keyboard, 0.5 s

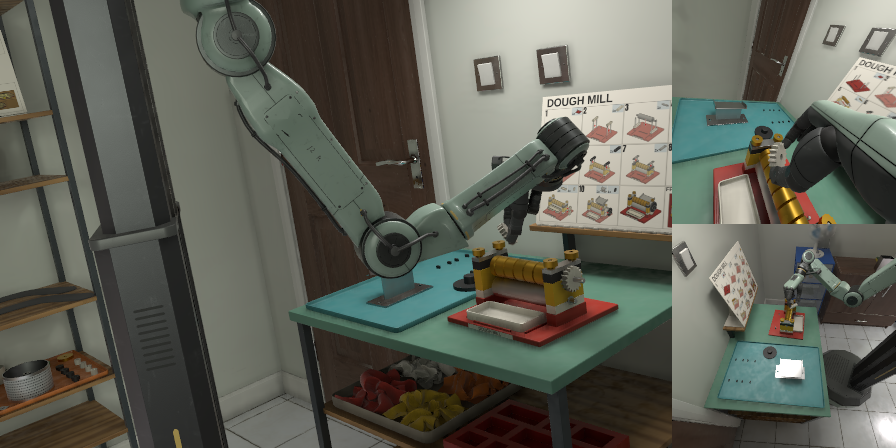R 294 347 1410, -27 92 27, 13 -24 96, 22, tips 19 29 149, 20 85 150, 8 54 76, -14 52 68. Base. Camera 1300, -3 20 98, 99 16 0

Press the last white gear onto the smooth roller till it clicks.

> d63 f6 s77 i12 e26 j17 x15
